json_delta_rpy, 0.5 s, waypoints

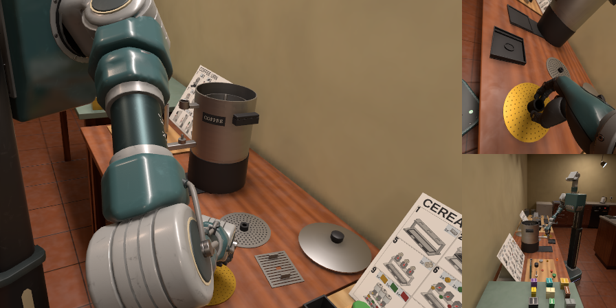R 206 -265 32, 0 0 -100, 93 36 0, 26, tips 15 27 124, 23 68 125, 6 68 125, -10 41 65, -22 39 59. Base. Camera -336 -552 656, 80 39 -45, 49 -86 12

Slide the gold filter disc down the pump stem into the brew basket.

{"arm": {"position": {"x": 3.5, "y": 1.1, "z": 22.7}, "grip": 0.08, "thumb": {"thumb_x": 0.4, "thumb_y": 14.5, "thumb_z": -3.4}, "index": {"index_x": -0.8, "index_y": -7.1, "index_z": -1.1}, "middle": {"middle_x": 0.1, "middle_y": -9.5, "middle_z": -2.8}, "ring": {"ring_x": 0.1, "ring_y": -0.1, "ring_z": -5.4}, "little": {"little_x": 1.6, "little_y": 1.0, "little_z": -4.9}}, "base": {"forward": 0.1, "left": 0.1, "turn_left": 0.0}}
